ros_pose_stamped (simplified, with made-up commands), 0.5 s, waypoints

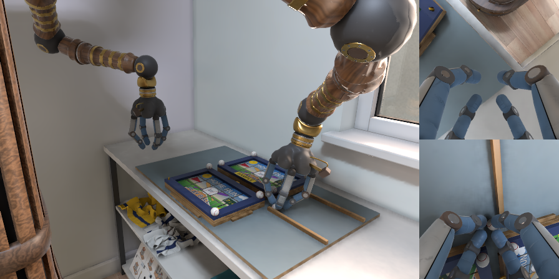R 583 -185 39, -26 9 -96, -57 79 23, 18, tips 0 -19 179, 18 0 179, 0 19 179, -19 0 179. L 392 299 125, 0 0 -100, -100 0 0, 44, tips 0 32 179, 32 0 179, 0 -32 179, -31 0 178. Base. Camera -50 -713 488, 55 78 -31, 82 -58 0
right_pose: {position: {x: 0.5825, y: -0.1851, z: 0.0389}, orientation: {x: 0.312, y: -0.939, z: -0.086, w: 0.112}}
right_gripper: {position: 0.0183}
right_thumb: {thumb_x: 0.0000, thumb_y: -0.0189, thumb_z: 0.1788}
right_index: {index_x: 0.0183, index_y: -0.0002, index_z: 0.1790}
right_middle: {middle_x: 0.0002, middle_y: 0.0190, middle_z: 0.1786}
right_ring: {ring_x: -0.0189, ring_y: -0.0001, ring_z: 0.1788}
left_pose: {position: {x: 0.3924, y: 0.2988, z: 0.1248}, orientation: {x: 0.707, y: -0.707, z: 0.001, w: 0.002}}
left_gripper: {position: 0.0440}
left_thumb: {thumb_x: 0.0000, thumb_y: 0.0320, thumb_z: 0.1792}
left_index: {index_x: 0.0319, index_y: 0.0002, index_z: 0.1788}
left_middle: {middle_x: 0.0001, middle_y: -0.0317, middle_z: 0.1787}
left_ring: {ring_x: -0.0315, ring_y: -0.0003, ring_z: 0.1783}
base: {forward: 0.0000, left: 0.0000, turn_left: 0.000}

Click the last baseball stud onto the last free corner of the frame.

right_pose: {position: {x: 0.5979, y: -0.1911, z: 0.0409}, orientation: {x: 0.314, y: -0.949, z: -0.019, w: -0.015}}
right_thumb: {thumb_x: 0.0000, thumb_y: -0.0193, thumb_z: 0.1796}
right_index: {index_x: 0.0193, index_y: -0.0001, index_z: 0.1793}
right_middle: {middle_x: 0.0002, middle_y: 0.0196, middle_z: 0.1786}
right_ring: {ring_x: -0.0188, ring_y: -0.0001, ring_z: 0.1788}
left_pose: {position: {x: 0.3920, y: 0.2987, z: 0.1247}, orientation: {x: 0.707, y: -0.707, z: 0.000, w: 0.000}}
left_gripper: {position: 0.0447}
left_index: {index_x: 0.0321, index_y: 0.0002, index_z: 0.1789}
left_middle: {middle_x: 0.0001, middle_y: -0.0323, middle_z: 0.1788}
left_ring: {ring_x: -0.0318, ring_y: -0.0003, ring_z: 0.1784}
base: {forward: -0.0004, left: -0.0003, turn_left: 0.000}
